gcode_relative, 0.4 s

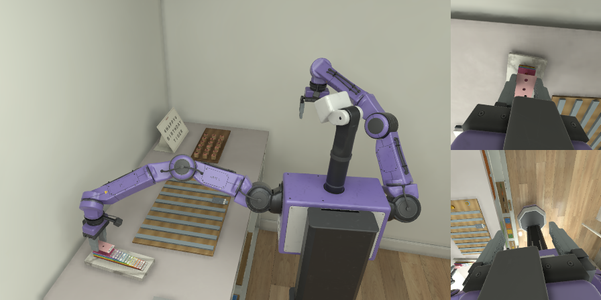R 489 29 1268, 0 0 -100, 0 -100 0, 94. L -10 842 930, 2 7 -100, 97 -23 0, 39. Base. Camera -972 280 1998, 84 7 -54, 9 -100 1

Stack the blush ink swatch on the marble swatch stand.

T2 G91 G1 X0.7 Y2.5 Z-4.5 A0.0 B0.0 C0.0 S33.1
